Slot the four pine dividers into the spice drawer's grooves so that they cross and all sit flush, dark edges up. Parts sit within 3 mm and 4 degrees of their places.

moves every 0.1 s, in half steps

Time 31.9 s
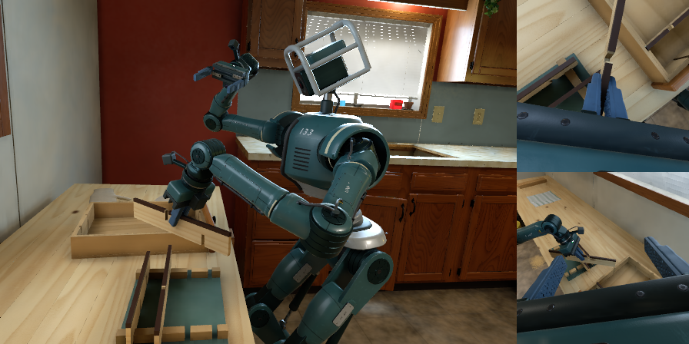C513 R463497532456533416410476537110e457530624 L452583467460587528556499583008e537563417

L430500582499444502500
L431500580499444502500
L431502580500442500500
L431502580500442500500
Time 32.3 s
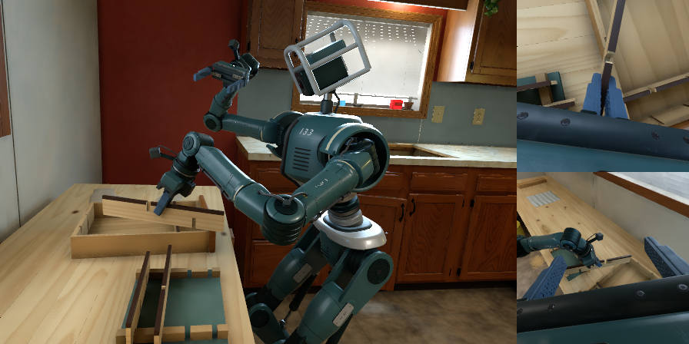C513 R463497532456533416410476537110e457530624 L437583485452587509517500599008e517563431

L434500580500442500500
L436504577499446502500
L440512573499452502500
L452518559500464500500
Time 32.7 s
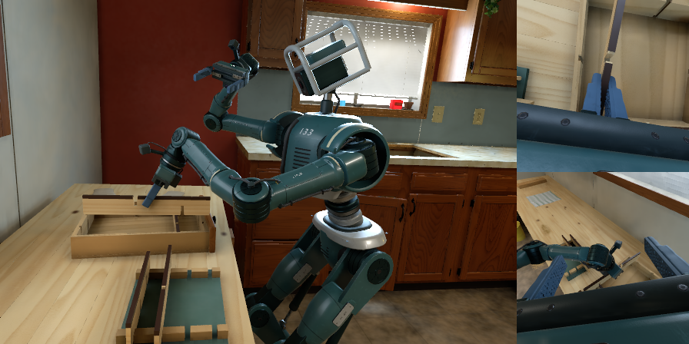C513 R463497532456533416410476537110e457530624 L423585501452587490480500598008e500561452

L468520541500480500500
L483518520500492500500
hold
hold
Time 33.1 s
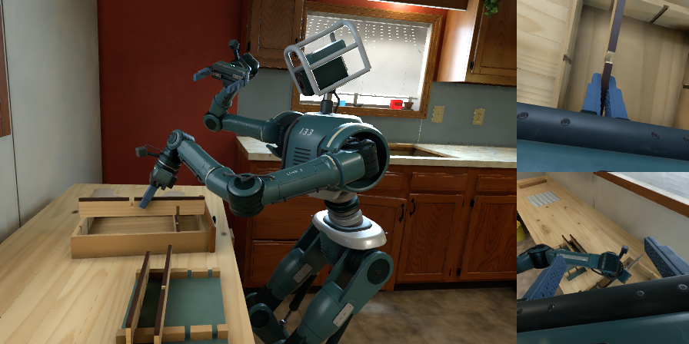C513 R463497532456533416410476537110e457530624 L420587505452587487474500596008e496560460

hold
L500500500
L500504500
L500512500e503512503
L500520497
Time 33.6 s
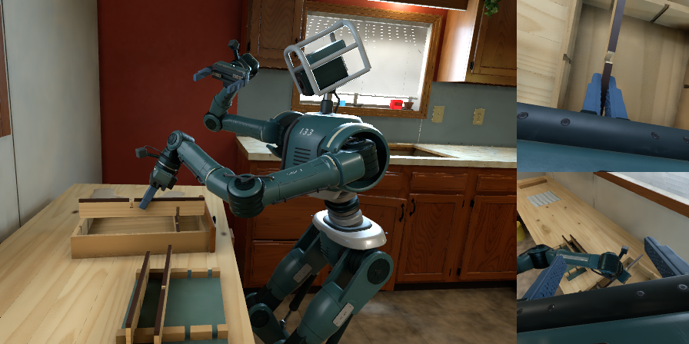C513 R463497532456533416410476537110e457530624 L420589505452587487474500596008e497561461

L498526499
L498528499
L500526500
L501524498
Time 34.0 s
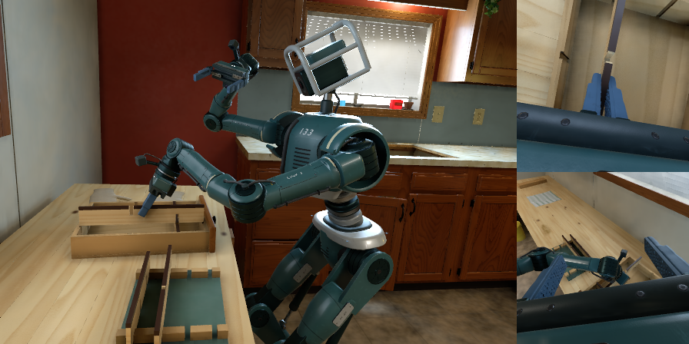C513 R463497532456533416410476537110e457530624 L420594505452587487474500596008e498564461

L501528498
L500534500
L500540500
L500540500
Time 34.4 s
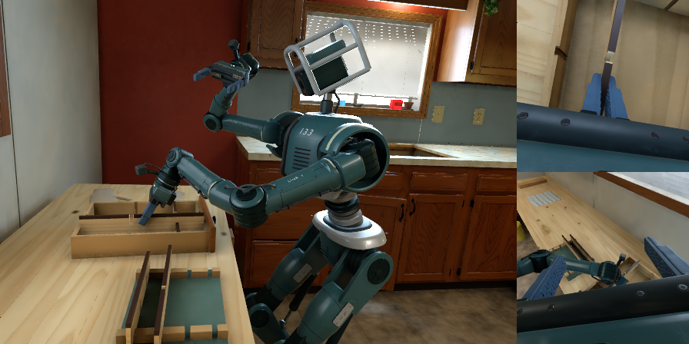C513 R463497532456533416410476537110e457530624 L420601505453587487474500596008e499567461

L500538500
L500528500
L500518500
L500510500
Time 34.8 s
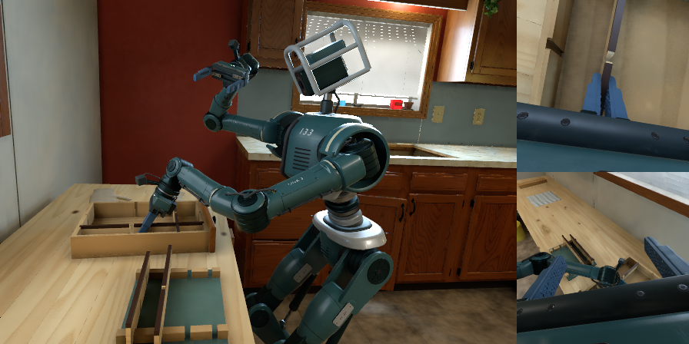C513 R463497532456533416410476537110e457530624 L420608505453587487474500596008e500570461

hold
hold
L500502500500500500529
hold
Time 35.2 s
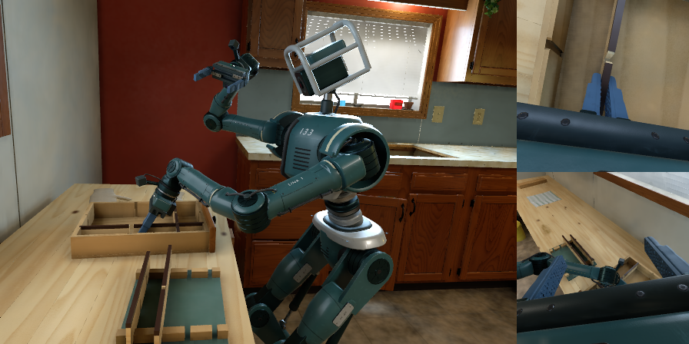C513 R463497532456533416410476537110e457530624 L420608505452587487474500596013e500570461

hold
hold
hold
hold
L500498500
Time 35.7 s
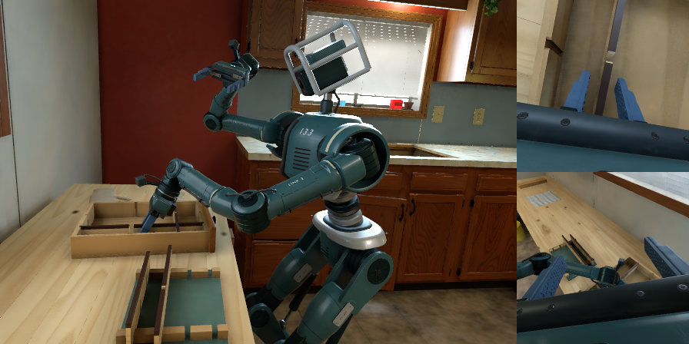C513 R463497532456533416410476537110e457530624 L420608505452587487474500596037e500570461

L502484501
L500464500
L502436494500496500500
L507422485500490500500
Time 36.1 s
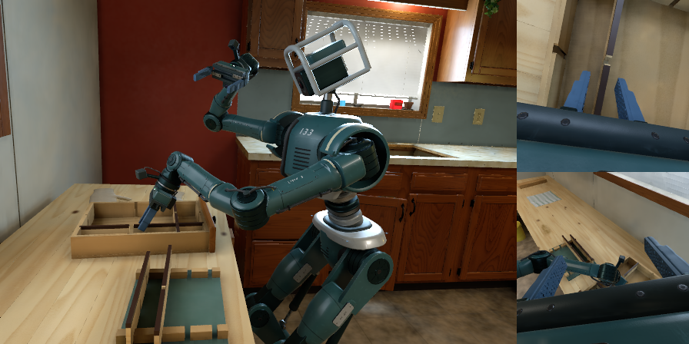C513 R463497532456533416410476537110e457530624 L420601504452587487473500596037e499567460

L518434458500476500500e495460472
L530460428500460500500e504462456
L540482405498448499500e512454440
L546494397498442499500e518450436
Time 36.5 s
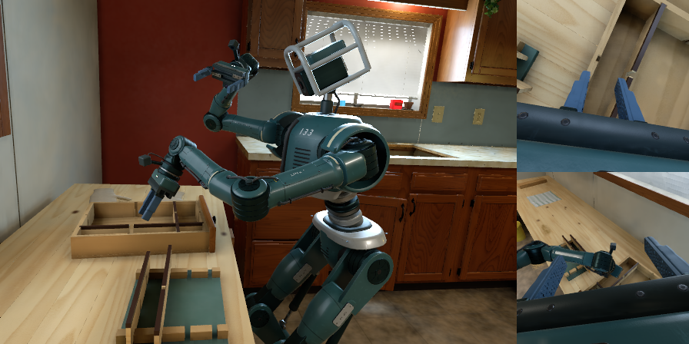C513 R463497532456533416410476537110e457530624 L425591493456587477453500588037e500558451

L549496394499440502500e522458440
L549498394499440502500e526462446
L549498394498440499500e523452451
L549496394498438499500e529448451
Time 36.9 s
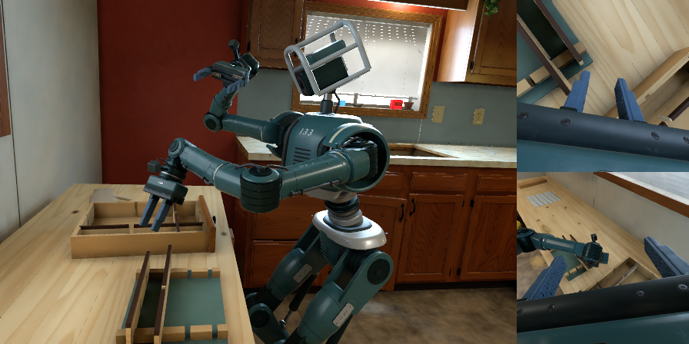C513 R463497532456533416410476537110e457530624 L437590468472586458417500555037e505549439

L550496396500438500500e531450455
Re502496501 L552496397499438502500e531446461
Re502498501 L552496397497438500500e531450464
L551498401500442500500e533458468
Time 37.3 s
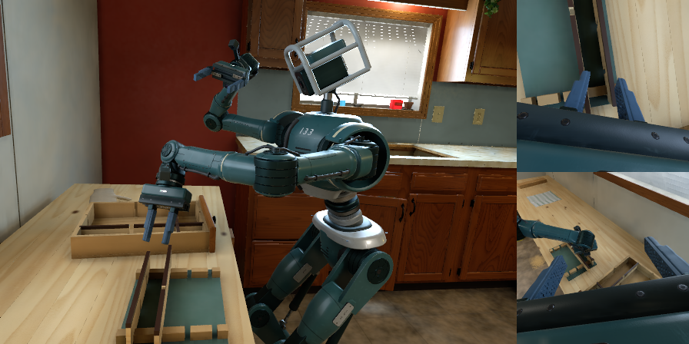C513 R463497532456533416410476537110e457530624 L448589446494585448401500512037e512538430

L547508406500450500500e535474469
L542516415500462500500
L532520435498478499500
L520520459498492499500
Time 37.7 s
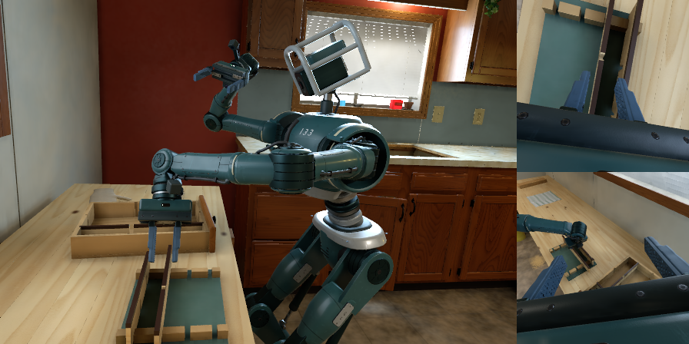C513 R463497532456533416410476537110e457530624 L457592428509585449401500483037e519536424

L509512481
L502504494500500500500
hold
hold
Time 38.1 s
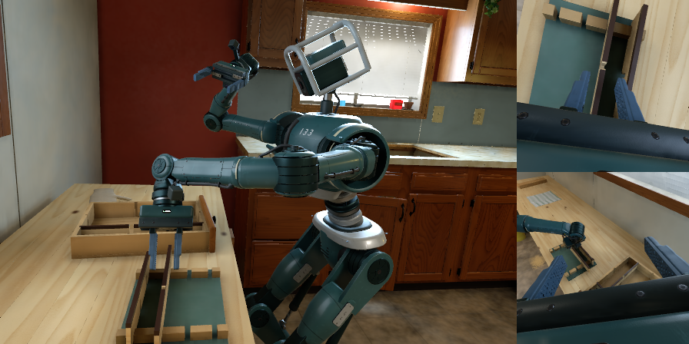C513 R463497532456533416410476537110e457530624 L458594425509585449402500483037e520536423

L499514502
L499528502
L499544502
L500552500
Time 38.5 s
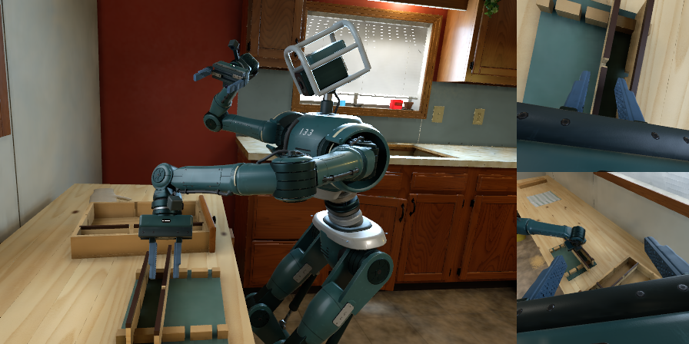C513 R463497532456533416410476537110e457530624 L458601426509585449402500482037e520539423

L500548500
L500534500
L499518502
hold
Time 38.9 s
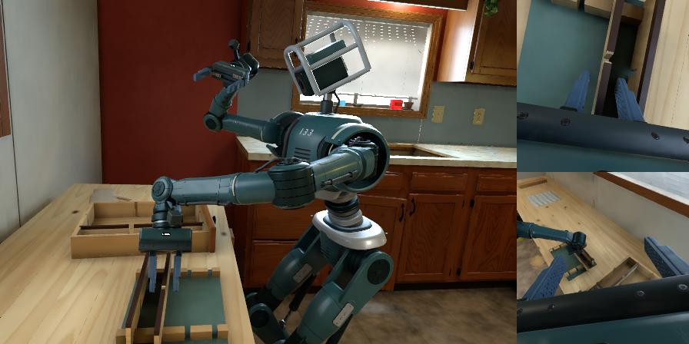C513 R463497532456533416410476537110e457530624 L457607426509585449402500483037e519543424

hold
hold
L500500500500500500464
hold
hold
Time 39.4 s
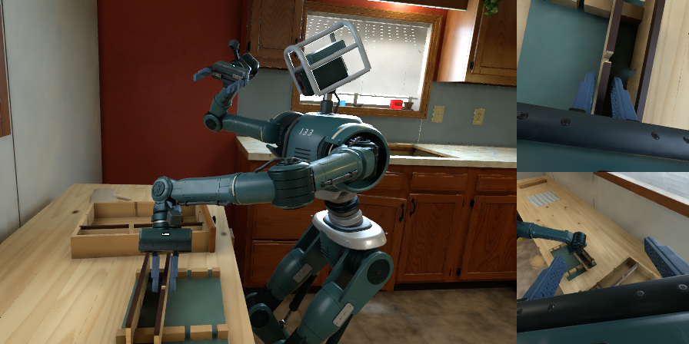C513 R463497532456533416410476537110e457530624 L457607426509585449402500483020e519543424

hold
hold
hold
hold
hold
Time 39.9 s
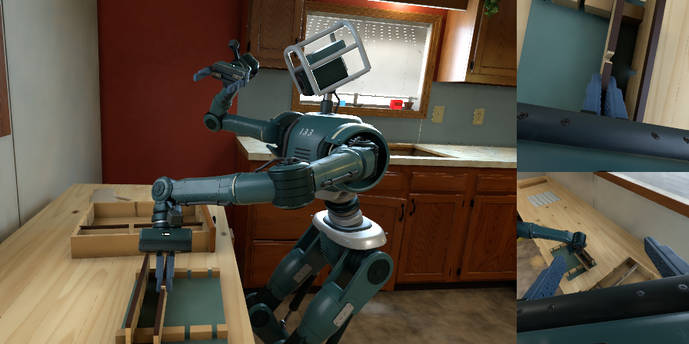C513 R463497532456533416410476537110e457530624 L458607426509585449402500483007e519543424

L500494500
L500482500
L500460500
L500436500
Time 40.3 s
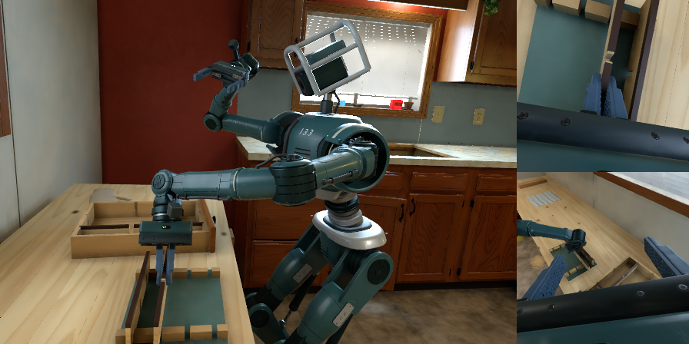C513 R463497532456533416410476537110e457530624 L457601426509585449401500483008e519541423

L499418504
L495408512500504500500
L487424531500514500500e493460508
L473454559500526500500e477472520
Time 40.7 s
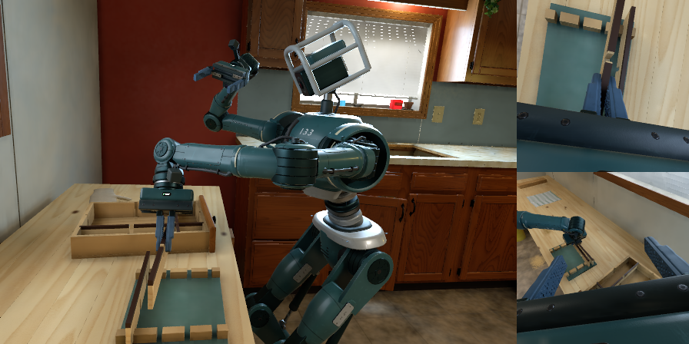C513 R463497532456533416410476537110e457530624 L456585429506585448401500487008e520533423

L464480582498536499500e467484529
L456494597498542499500
L454498600500544500500
L452502604502546501500
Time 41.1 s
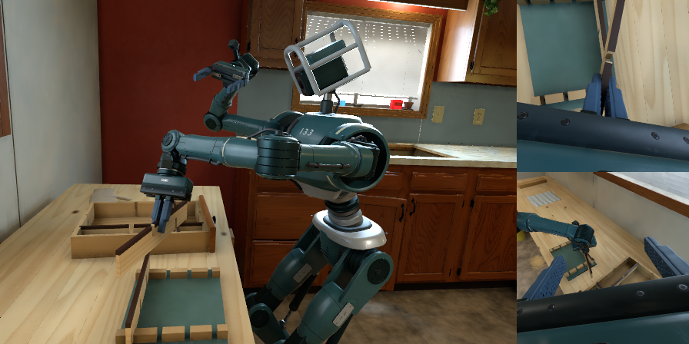C513 R463497532456533416410476537110e457530624 L446583451489585449402500521007e511531431

L454502606500546500500
L455500604500544500500
L454500606500544500500
L454500606502546501500
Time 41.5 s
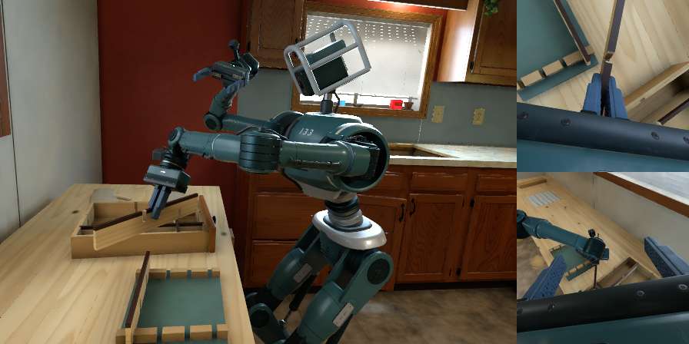C513 R463497532456533416410476537110e457530624 L436583474473585455415501552007e503531442

L454500606502546501500
L455500604500544500500
L457500605500544500500
L456500607502546501500
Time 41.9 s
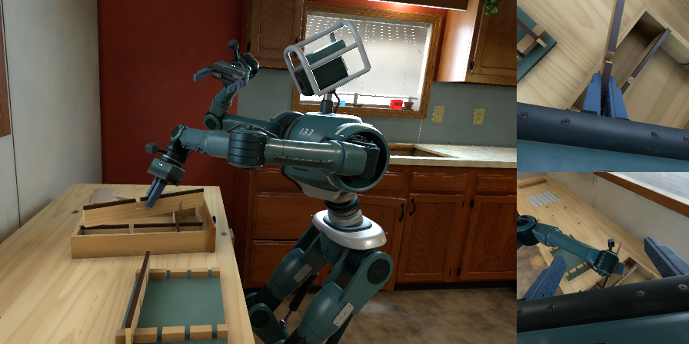C513 R463497532456533416410476537110e457530624 L427583496460585467437500577007e496531454

L457500605502546501500
L457500608500546500500
L458504607500542500500
L462512596502536501500
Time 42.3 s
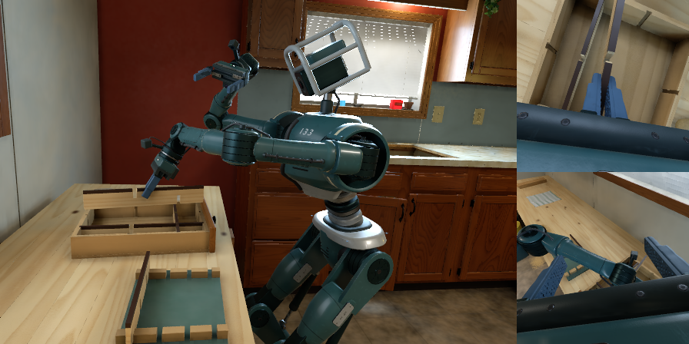C513 R463497532456533416410476537110e457530624 L418584519452586481464501593007e491533469

L469518579502526501500
L478520553502514501500
L488516526
L495508509500502500500
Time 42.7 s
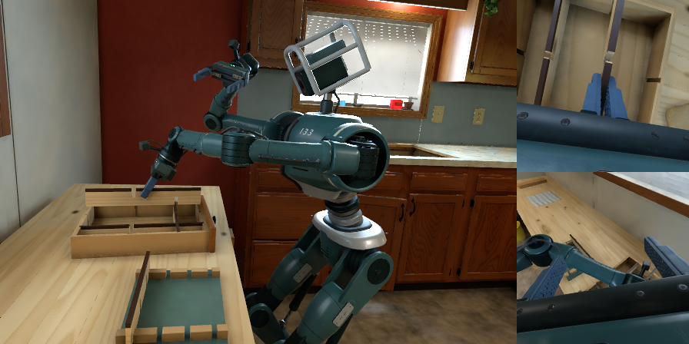C513 R463497532456533416410476537110e457530624 L413588529450586486473500596007e489536479

hold
hold
L501508498
L501518498
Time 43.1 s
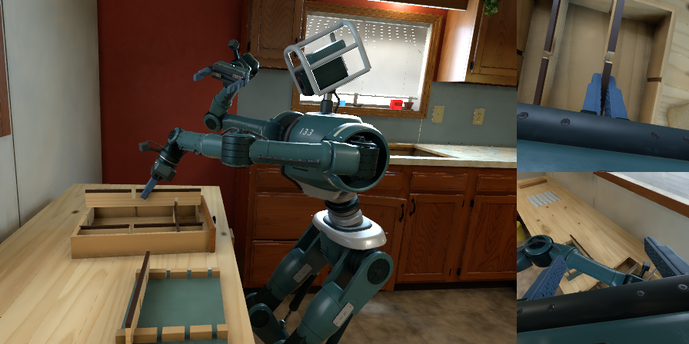C513 R463497532456533416410476537110e457530624 L414589529450586487474500597007e489536479

L500526500
L500528500500500503500
L500528500
L501528498500500500500
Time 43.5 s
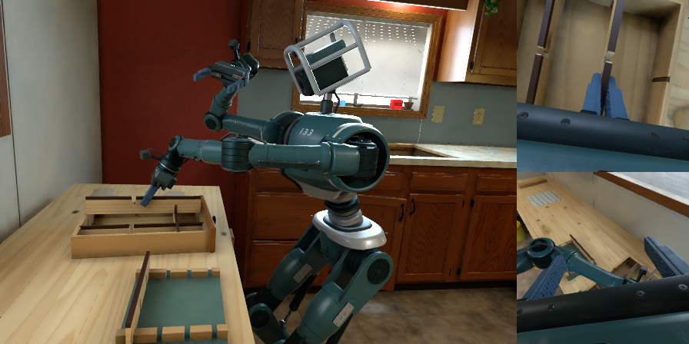C513 R463497532456533416410476537110e457530624 L414594529449585487474500597007e489539479

L500534500
L500540500
L500546500
L500544500
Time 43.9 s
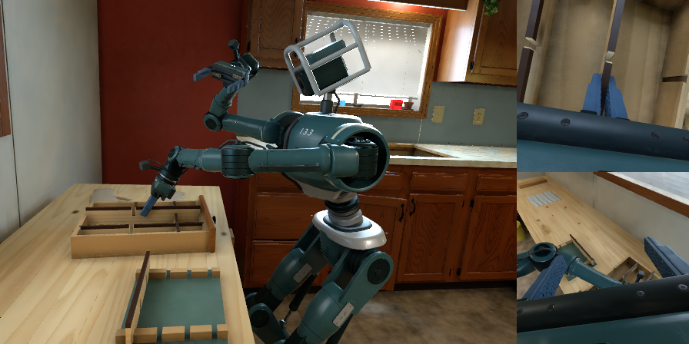C513 R463497532456533416410476537110e457530624 L414604529450585487474500596007e489544480

L500536500
L500524500
hold
L500502500
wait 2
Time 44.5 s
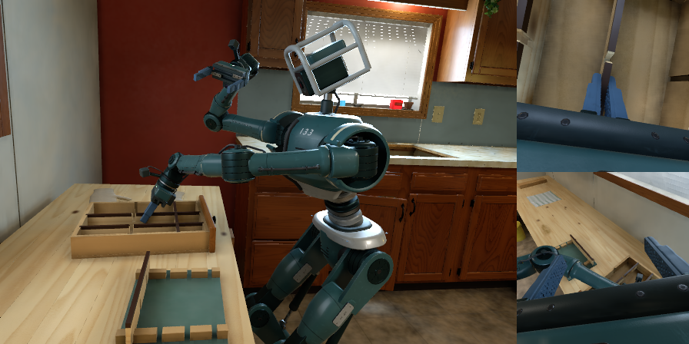C513 R463497532456533416410476537110e457530624 L414608529450585487474500597007e490547481

L500502500500500500529
hold
hold
hold
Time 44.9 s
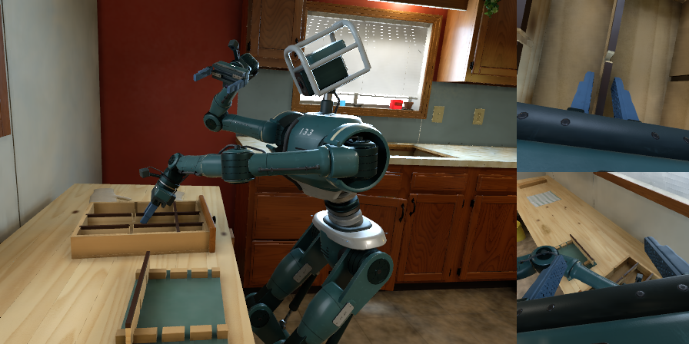C513 R463497532456533416410476537110e457530624 L414608529450585487474500597026e490547481

hold
hold
L500492500
L500476500
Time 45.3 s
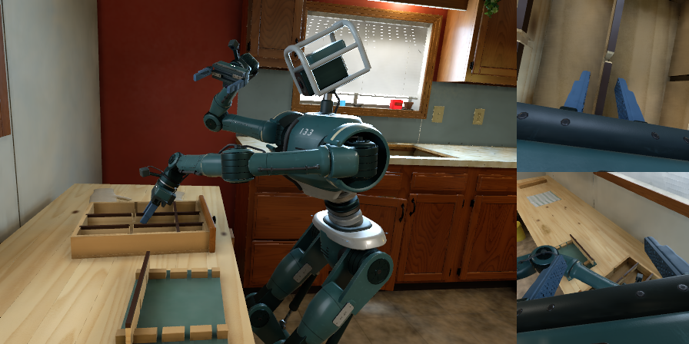C513 R463497532456533416410476537110e457530624 L414607529450585487474500597036e490547481

L500452497500498500500
L501428493500496500500
L508428475500490500500e498452477
L516446445500478500500
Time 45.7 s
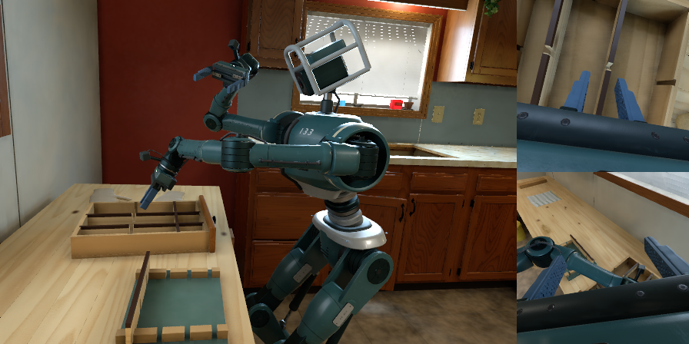C513 R463497532456533416410476537110e457530624 L415593525450585484468500595036e489539478

L524472417500464500500
L527488402500456500500
L530496394500454500500
L531500390498452499500
